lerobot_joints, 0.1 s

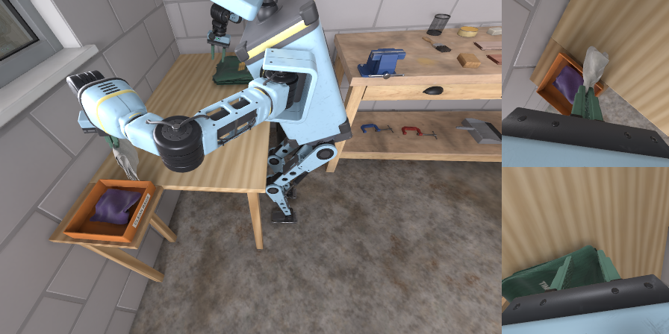R joints 141 76 -108 134 -93 82 -33, 408 -327 990, 25 1 -97, 97 1 25, 44. L joints 122 57 -84 89 -96 87 -33, 596 383 1031, 29 2 -96, -87 -42 -26, 3. Torso joints 414. Base. Camera 49 820 1481, 14 -62 -77, -99 -12 -8
{"right_j1.pos": 141.2, "right_j2.pos": 76.4, "right_j3.pos": -108.1, "right_j4.pos": 133.9, "right_j5.pos": -93.3, "right_j6.pos": 82.3, "right_j7.pos": -33.0, "right_grip.pos": 40, "left_j1.pos": 122.0, "left_j2.pos": 57.2, "left_j3.pos": -84.2, "left_j4.pos": 89.0, "left_j5.pos": -96.4, "left_j6.pos": 87.2, "left_j7.pos": -33.2, "left_grip.pos": 3, "t1.pos": 413.8, "forward.pos": 0.0, "left.pos": 0.0, "turn_left.pos": 0.0}

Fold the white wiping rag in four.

{"right_j1.pos": 141.2, "right_j2.pos": 76.4, "right_j3.pos": -108.0, "right_j4.pos": 133.9, "right_j5.pos": -93.3, "right_j6.pos": 82.3, "right_j7.pos": -33.0, "right_grip.pos": 41, "left_j1.pos": 121.3, "left_j2.pos": 57.6, "left_j3.pos": -83.6, "left_j4.pos": 82.6, "left_j5.pos": -97.1, "left_j6.pos": 84.5, "left_j7.pos": -47.2, "left_grip.pos": 0, "t1.pos": 414.0, "forward.pos": 0.0, "left.pos": 0.1, "turn_left.pos": 0.0}
